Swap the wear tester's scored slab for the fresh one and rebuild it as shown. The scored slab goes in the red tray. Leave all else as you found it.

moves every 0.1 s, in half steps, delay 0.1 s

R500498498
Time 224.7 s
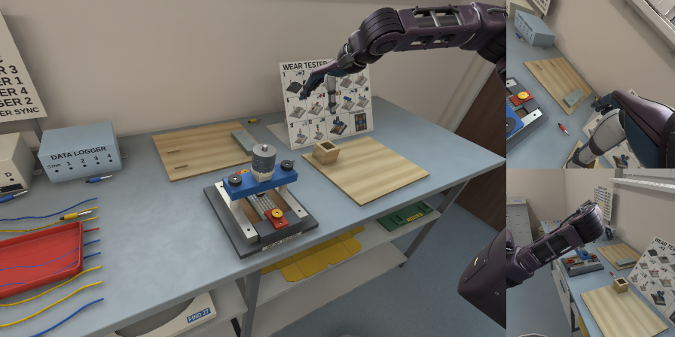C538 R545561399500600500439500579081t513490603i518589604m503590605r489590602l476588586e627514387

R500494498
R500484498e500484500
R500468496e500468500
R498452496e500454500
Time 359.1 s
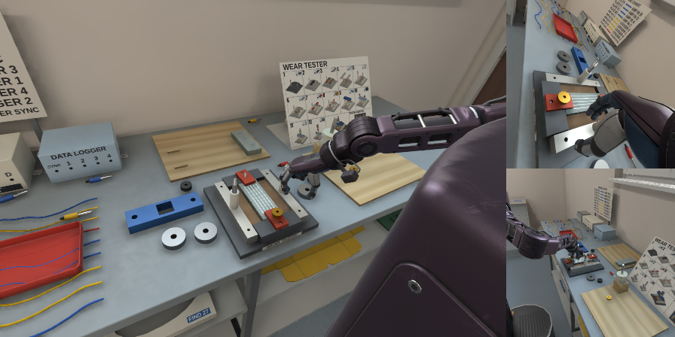C538 R533602359500600500406500535041t513512604i520566605m506566605r492534555l482533550e617538339

R449510453500488500500
R473512473
hold
R498500496
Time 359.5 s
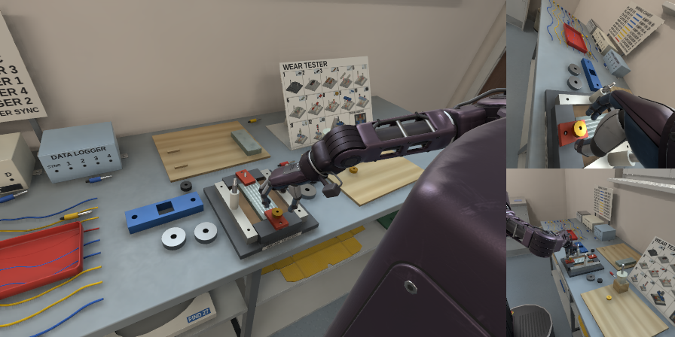C538 R522603350500600500404500529041t513512604i520566605m506566605r492534555l482533550e609541344

hold
hold
R500518498t500505500i500495500m499495500
R500532498
R500530498i500495500m500495500
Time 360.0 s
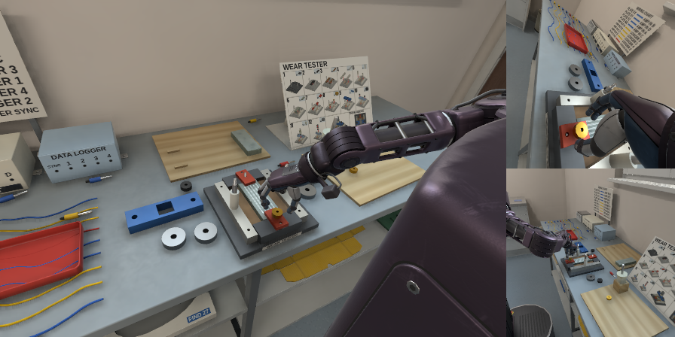C538 R522604350500600500404500529039t513513604i520565605m506565605r492534555l482533550e609541344

Rt500504500i500495500m500495500
Rt500504500i500495500m500495500
Rt500504500i500495500m500495500
Rt500504500i500495500m500495500
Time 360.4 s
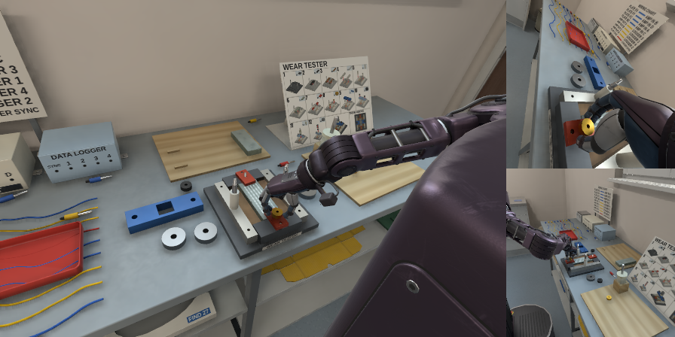C538 R522608350500600500404500529026t513519604i520558605m505558605r492534555l482533550e608543344

Rt500504500i500495500m500495500
Rt500501500i500499500m500499500
Rt500509498i499496499m500497499r500500499l500500499
Rt501517495i499492497m500493497r500500497l501500498
Rt502521493i499490496m500491495
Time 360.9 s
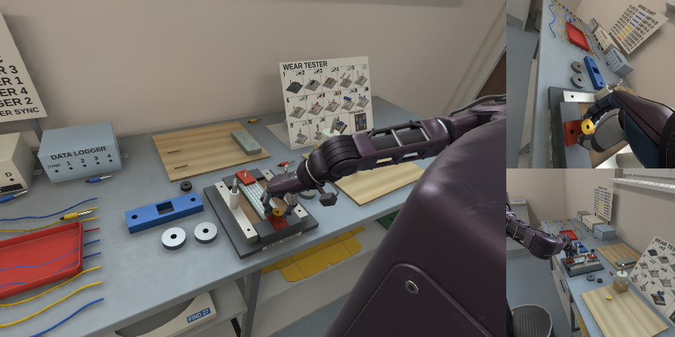C538 R522608349500600500404500529021t513521605i520555606m505555606r492534555l482533550e608543344

Rl501500498
R498500498500492500500t502520494i498488497m499489496r500500498l500500498
R498500498500476500500m499490497r500500498l500500498
R498498498500464500500r500500498l500500498
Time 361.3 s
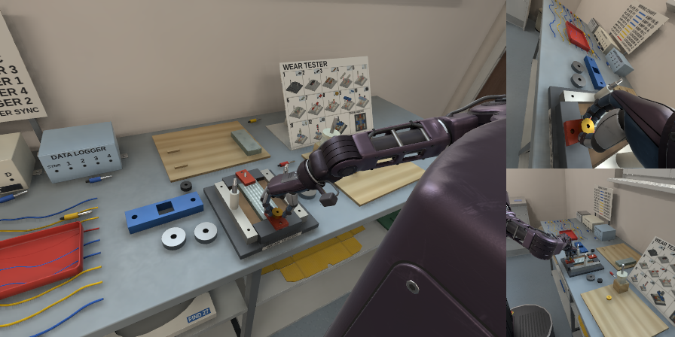C538 R522608349500600500404500528019t513523604i520554605m505554604r492534552l483533547e608543344

R498498500500458500500t502521493r500500498
R498496500500458500500r500500498l500501498
R500492500500458500500
R498484498500466500500i498488496m500490496r499501498
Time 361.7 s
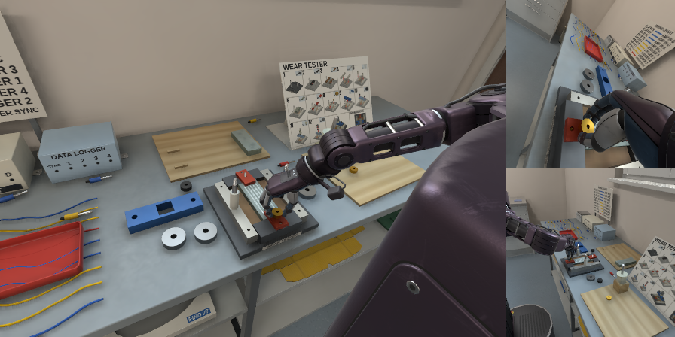C538 R522608350500600500400500502018t513523604i520554606m505554605r492534550l482533545e606539346

R498480498
R502478500500500500500
R508480506500518500500r500501499l500501499
R523486515500530500500e529488486
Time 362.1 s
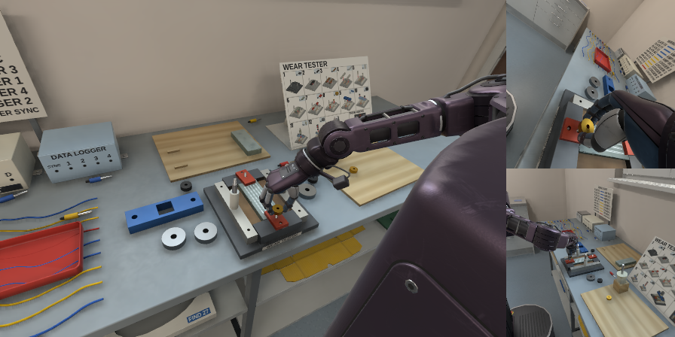C538 R522605350500600500401500488018t513523604i520554606m505553605r491534548l482534544e606536346

R540498528500538500500e543492478
R558510541500540500500e549496471
R571520550500538500500
R575524556502538500500
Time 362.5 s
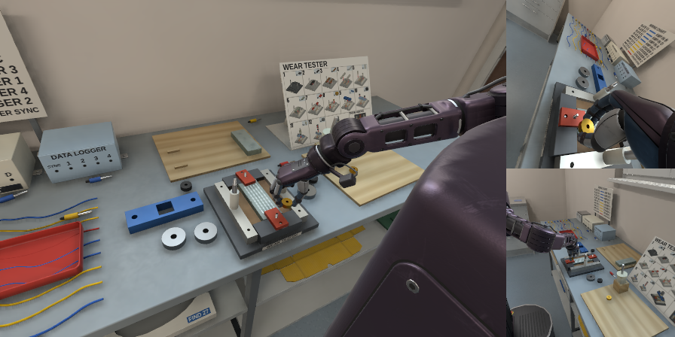C538 R529604355500600499401500511018t513523604i520554606m505553605r492535547l482535543e613534343

R571526554502538500500
R569526550500540498500
R567524548500540498500
R569526550500540500500
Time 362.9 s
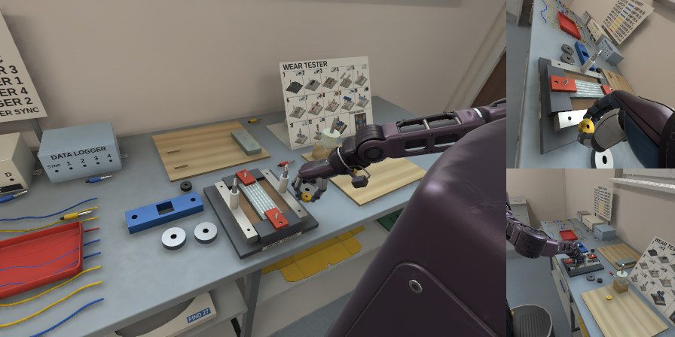C538 R543609365500600500407500536018t513523604i520554606m505553605r492535547l482535543e621535337

R573530554502538500500
R575534556502538500500
R567534550502538500500
R550532537500538500500
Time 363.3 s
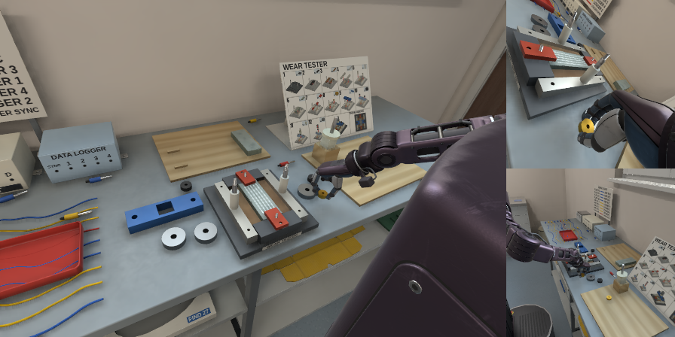C538 R557615376500600500419500558018t513523604i520554606m505553605r492535547l482535543e625536333

R529528522500534498500
R513522509502526498500
R504518502502514500500
R500514498t500520493r500501499
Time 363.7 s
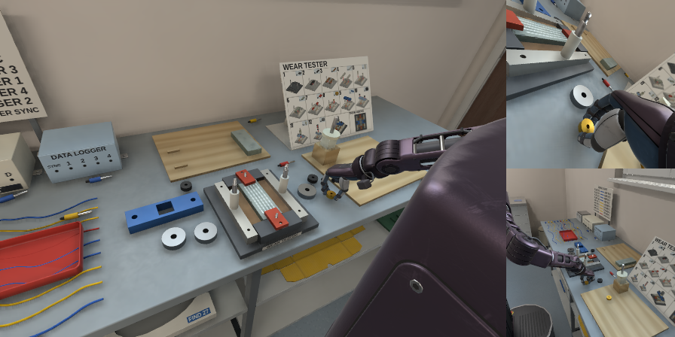C538 R565621381500600500434500575018t513523604i520554606m505553605r492535547l482535543e625539332

R498510500
R496506498
hold
R498502498
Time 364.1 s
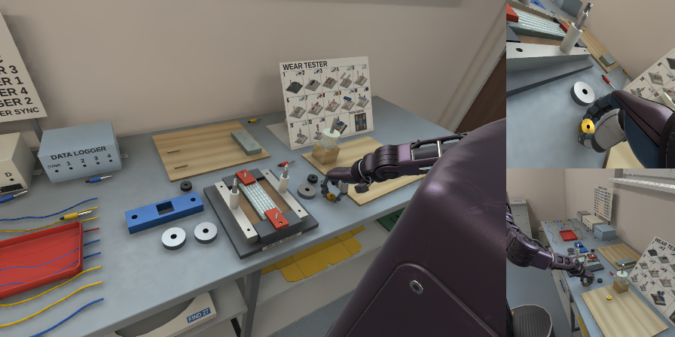C538 R565623381499600500435499576018t512523604i520554605m505553605r492536547l482535543e625541332

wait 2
Rt501511497i499494498m500495498
Rt500500501i500499500m500499500
R498500498t500498500i500502500m500502500
Rt500497500i500504500m500504500
R500498498t500491499i500512500m500512500r500500501l500500501
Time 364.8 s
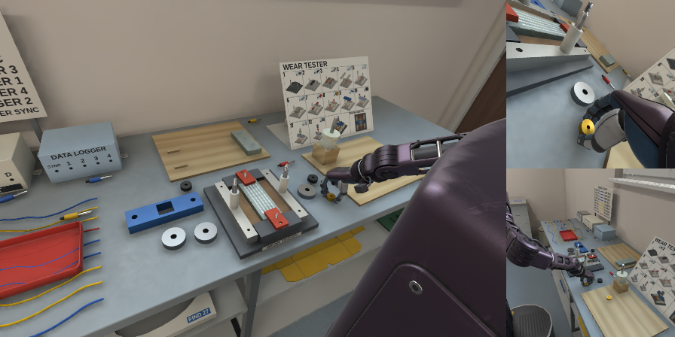C538 R565623381499600500435499576022t512520605i520555606m505554605r492536547l482535543e625541332

R500494498t501486500i500515500m500516500r500498505l500499503
R498482498t501491500i500511500m500511500r500499504
R498472498500498500500r500498504l501499504
R496464496500486498500i500501500r500499504l500500503
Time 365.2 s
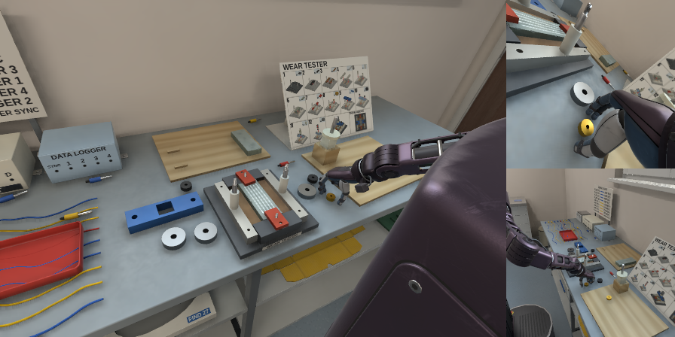C538 R565622381500600500435500576048t512509605i520569606m505569605r492535550l482534545e625540332

R492462492500472498500r500499504
R481462487500460500500r500500503l500500501
R473464479500456502500l501499502e496476508
R462468472500456500500
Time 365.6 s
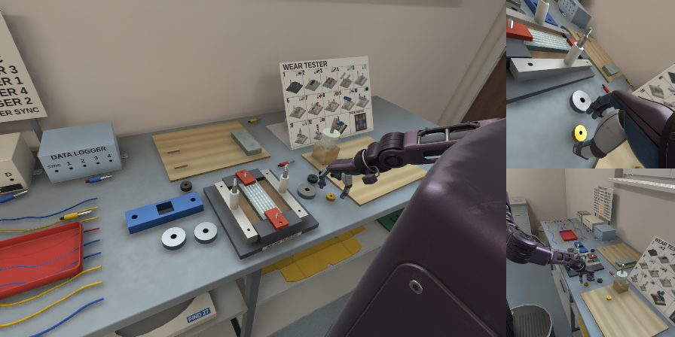C538 R564615380500600500424500566049t513508605i520570606m505570605r492533555l482534548e627536331

R454474464500456500500
R441480455500456500500
R435482451500456500500
R435486451500456500500
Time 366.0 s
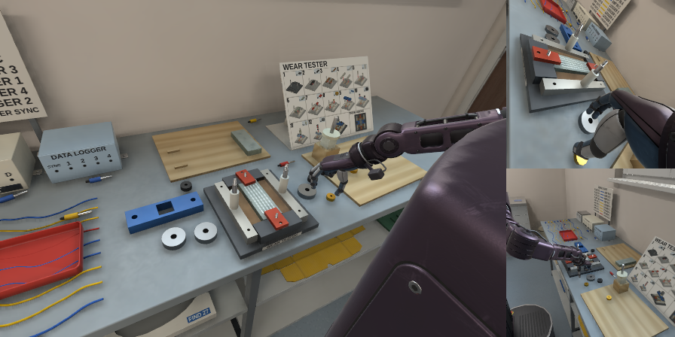C538 R555610374500600500409499541049t513508605i520570606m505570605r492534556l482533550e625533333

R437488453500456500500
R439490455498458500500
R439490453498458500500
R435490451500458500500e458502530
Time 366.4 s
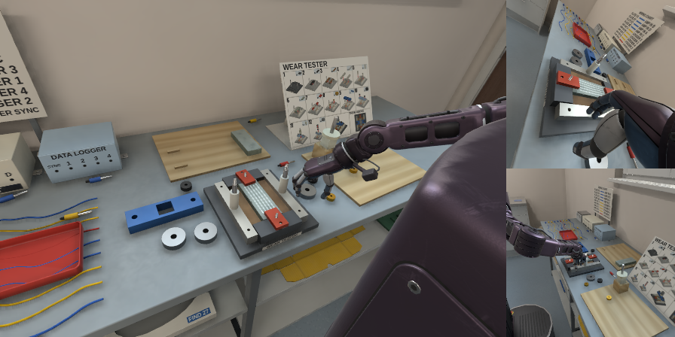C538 R543607365500600500401500513049t513508605i520570606m505570605r492534556l482533550e620534338

R429490446500456500500e452502533
R429492446500456500500e448504533
R433496450500456500500e446506531
R448502459500456500500e449514525
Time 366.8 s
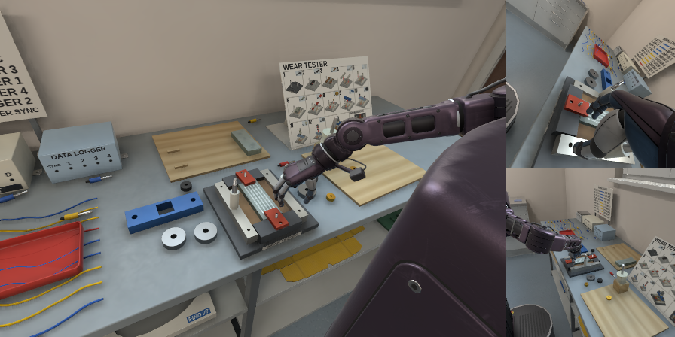C538 R531606356500600500401500484049t513508605i520570606m505570605r492534556l482533550e611535344

R460506470500458500500e457516518
R477510481500466500500e469516512
R487510491500474500500e480510507
hold
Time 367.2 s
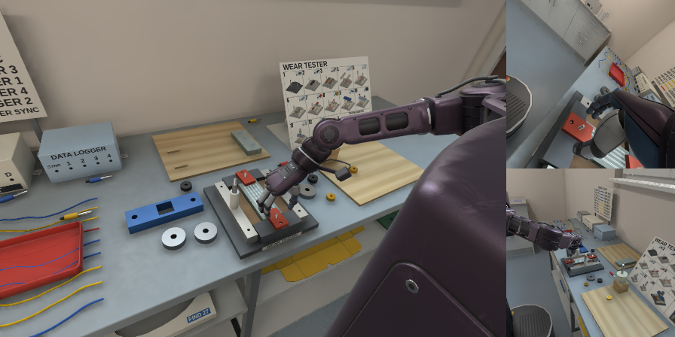C538 R523607350500600500409500458049t513508605i520570606m505570605r492534556l482533550e602537348

hold
hold
R498518496t500505500i500496500m500495500
R498534496
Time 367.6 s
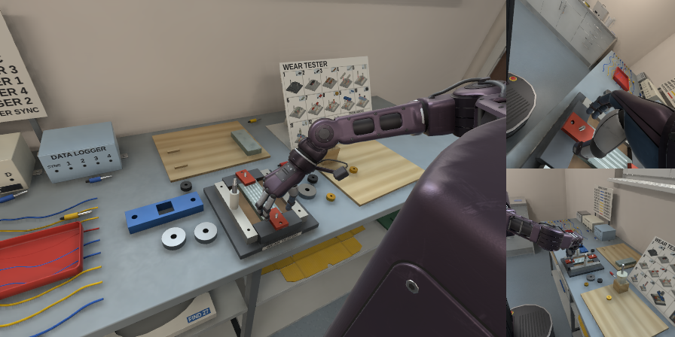C538 R522607350500600500412500453049t513509605i520570606m505570605r492534556l482533550e600538348

R498530496t500505500i500495500m500495500
R498512498t500504500i500495500m500495500
Rt500504500i500494500m500495500
Rt500504500i500494500m500495500
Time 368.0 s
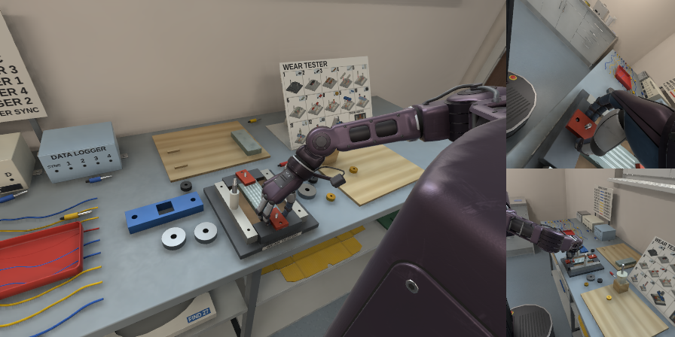C538 R522612350500600500412500453037t513514605i520564606m505563605r492534556l482533550e599541348

Rt500504500i500494500m500495500
Rt500499500i500493500m500499500
Rt500501500i500497500m500499500
Rt500510498i499495498m500496498r500500499l500500499
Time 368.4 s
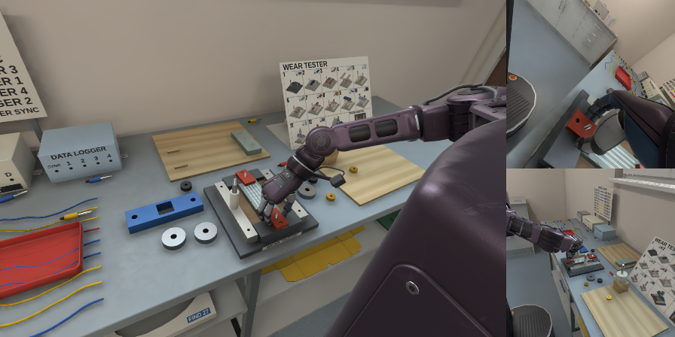C538 R522612349500600500412500453032t513514605i520559606m505560606r492534556l482533550e599541348

Rt501519496i499492497m500492497r500500497l500500498
Rt502523494i499489497m500490496
Rl501500498
R498494498m500490496r500500498l501500498
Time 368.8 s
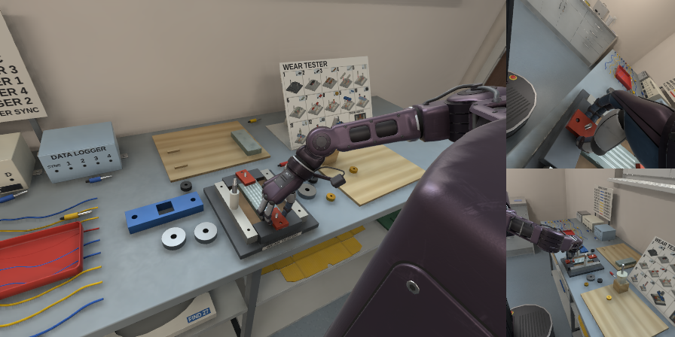C538 R522612350500600500412500453029t513517604i520558605m505559605r492533553l482533548e599541348

R500480498m499490497r500500498
R500468498r500500498l500500498
R500460498
R508464508500504500500i498489497r500500498l500500498
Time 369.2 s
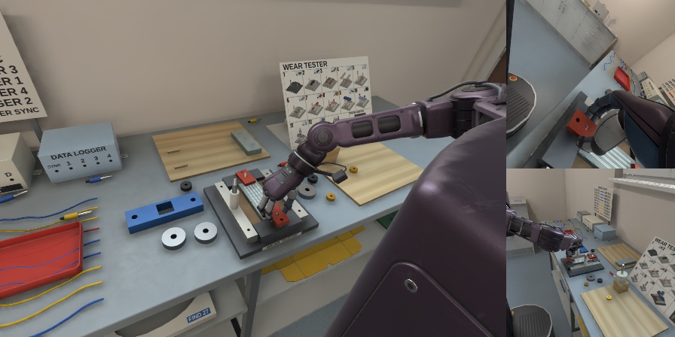C538 R522608349500600500412500453029t513517604i520559605m505559605r492533551l483533546e600539348

R529470524500512500500
R554484541500518500500
R575498556500520500500r500501498l500501499e553488475
R586510567500518500500
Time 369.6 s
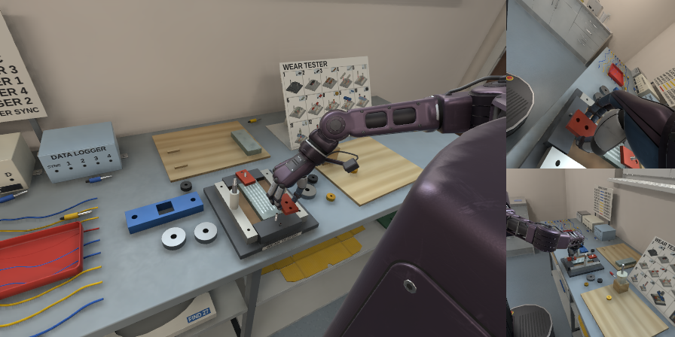C538 R529604355500600500408500460029t513517604i520559605m505559605r492533549l482533544e606537346

R590516571500518500500
R590518569500518500500
R588518569500520500500r499501499l500501499
R588518569500520498500
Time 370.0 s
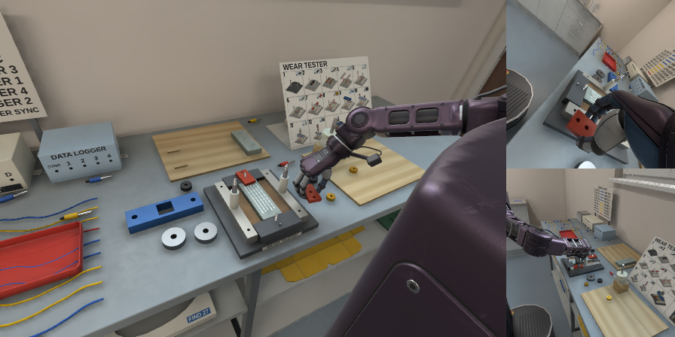C538 R546607369499600500404499472029t513517604i520559605m505559605r492534548l482534543e615537341

R590520569500520498500
R590520569502520498500e508506494
R588520569502520500500e500506498
R588520569502520500500
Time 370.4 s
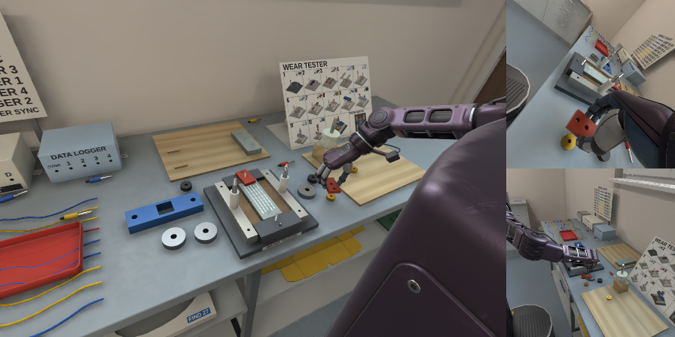C538 R564611382500600499401500485029t513517604i520559605m505558605r491535547l482535543e618538338

R588522569500518500500
R582526564500518498500
R567532550500518498500
R544534534502516498500
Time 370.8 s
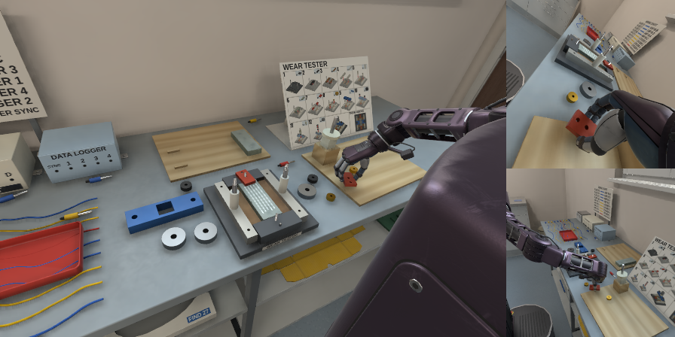C538 R580615395499600499400499497029t513517604i520559605m505558605r491535547l482535543e614542340

R521528515
R504518504
R498510498
R498506498
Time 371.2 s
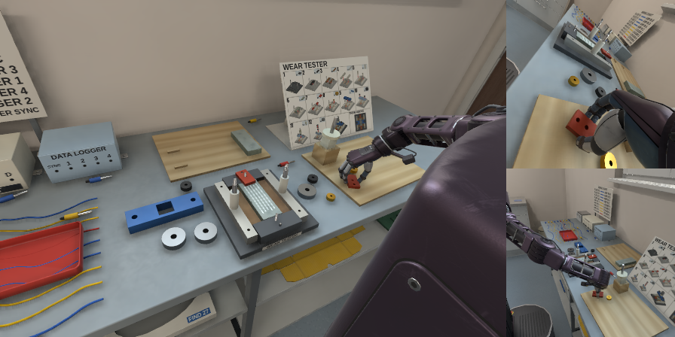C538 R585620399499600500400499503029t513517604i520559605m505558605r491535547l482535543e609547342

hold
hold
hold
R498500498500502500500t500511498i500494499m500495499r500501500
Rt499500500i500500501m500499500r500500499
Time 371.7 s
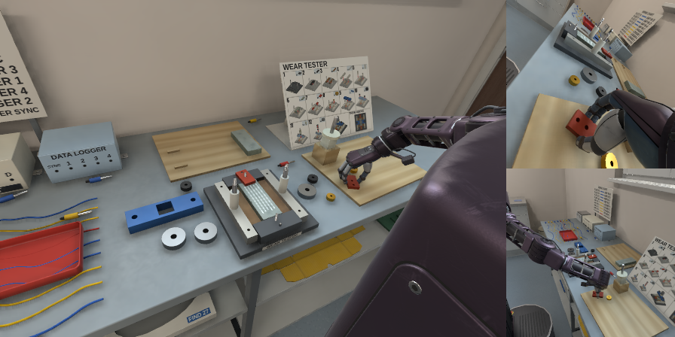C538 R585621399500600500400500503029t513517604i520558605m505558605r491535547l482535543e609548342

Rt500498500i500502500m500502500r500499500
Rt500496500i500505500m500504500r500499500
R498498498t501492500i500512500m500511500r500500501l500500501
R498494498t500491500i500512500r500500505l500498504
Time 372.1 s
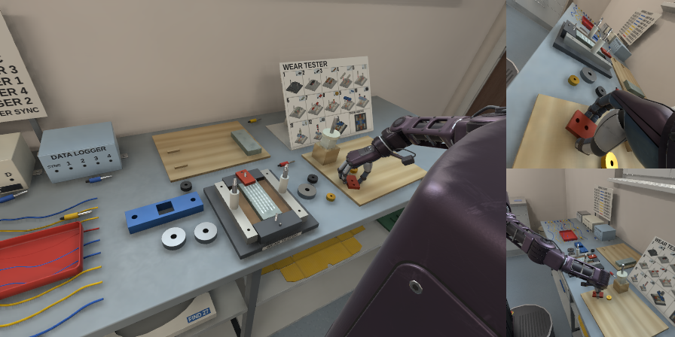C538 R585621399499600500400499503035t513514604i520561606m505562605r492534547l482535543e609548342

R500486498t500494500i500511499l500499503
R496474496500498500500t500499500i500502499l501498503
R474452493500490500500t500502500i500498500m501500500r500501503l501499503
R445434489500482500500l500500503e510458505
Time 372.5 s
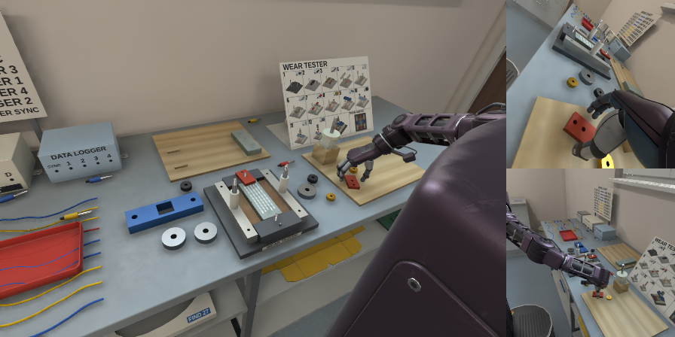C538 R584618398500600500400500502052t513507605i520572605m505570605r492534552l482533547e611546341

R413442485500478500500r500500502e495462514
R393462480500480500500l500500502
R379480479500480500500r500500501
R377486479500480500500r500500501
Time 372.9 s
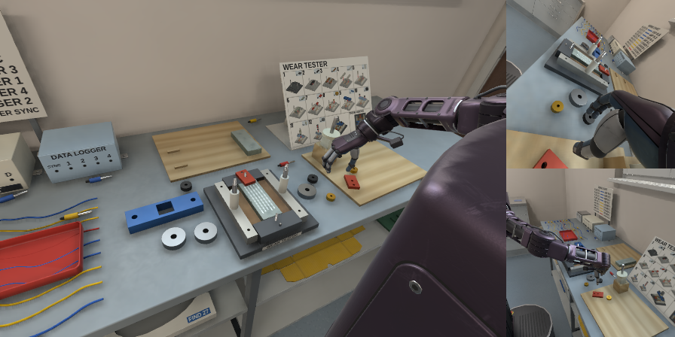C538 R568608396500600500401500489049t513509605i520570605m506570605r492534554l482533550e611540343

R375490479500480500500
R375492477500480500500r500499501
R375492477500480500500e427500528
R377490479500480500500e423498524
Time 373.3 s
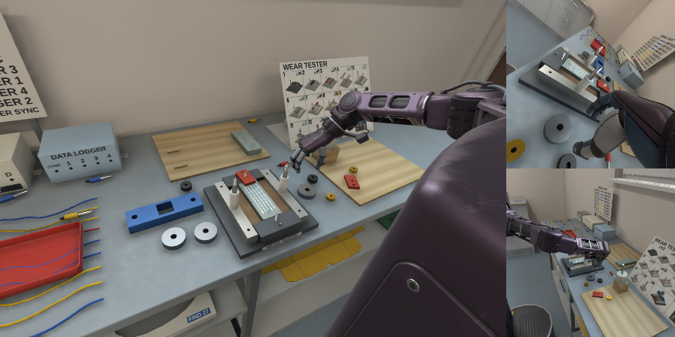C538 R544607392500600500403500476049t513509605i520570605m506570605r492534555l482533550e601540348

R375490479500480502500e411500525
R377492479500482500500
R377494479500482500500
R383498478502484500500
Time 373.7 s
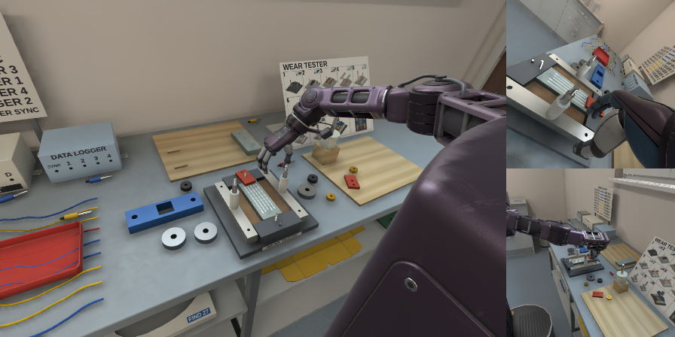C538 R520605389500600499407500464049t513509605i520570605m506570605r492534556l482533550e584540353

R405508481500484502500
R433514486502484502500
R466512492
hold
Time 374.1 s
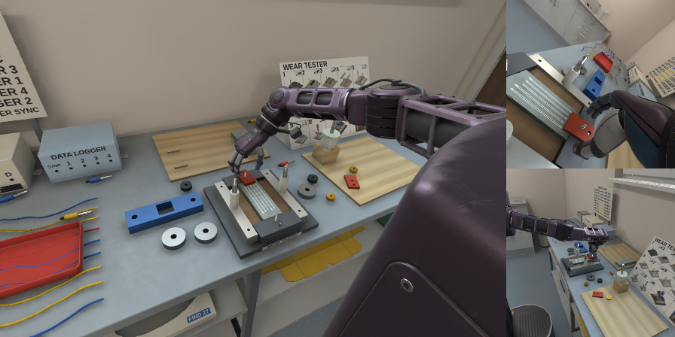C538 R503607386500600500411500454049t513509605i520570605m506570605r492534556l482533550e566543353

R500500498500500500500
hold
hold
hold
R498518496500496500500t500505500i500495500m500495500
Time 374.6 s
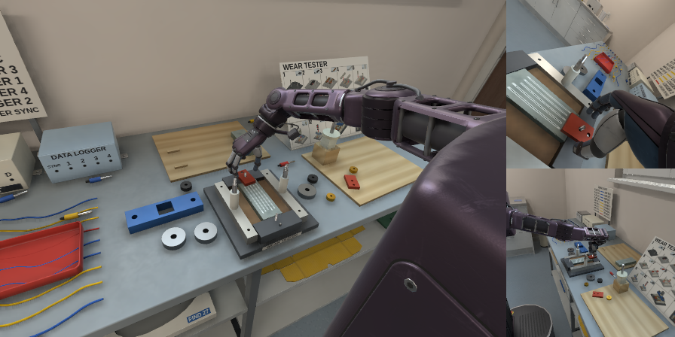C538 R503608386500600500412500453049t513509605i520570605m506570605r492534556l482533550e564544353

R498532496500494500500
R498530496t500505500i500495500m500495500
Rt500504500i500495500m500494500
Rt500504500i500495500m500495500
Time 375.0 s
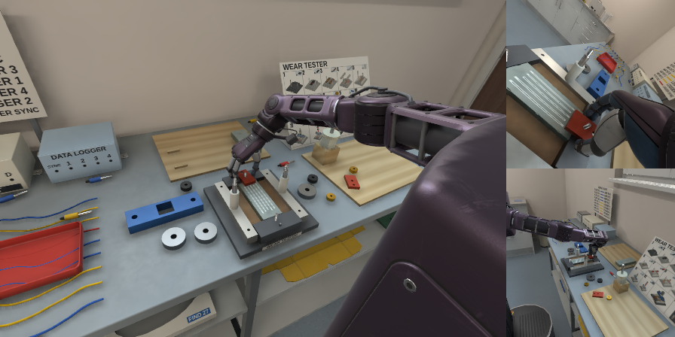C538 R502612386500600499413499451040t513513605i520565606m506565605r492534556l482533550e560547351

Ri500494500m500494500
Rt500505500i500494500m500494500
Rt500505500i500496500m500499500
Rt500505499i500497499m499497499
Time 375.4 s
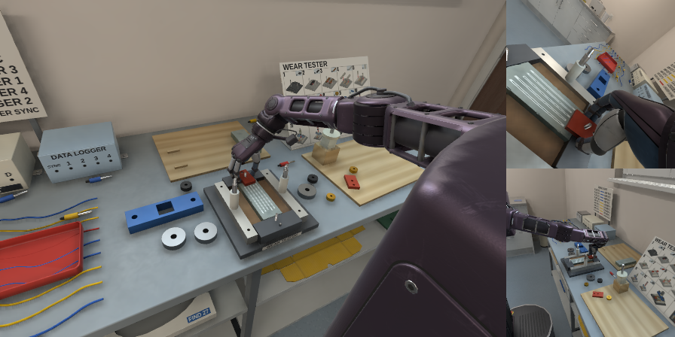C538 R502612386500600499413499451032t513515605i520559606m506560606r492534556l482533550e560547351

Rt501513497i499494498m499494497r500500498l500500498
Rt502521495i499490497m499490496l501500498
Rt502521494i499489497m500490496r500500497
Rt501521495i499488497m500489497l501500498
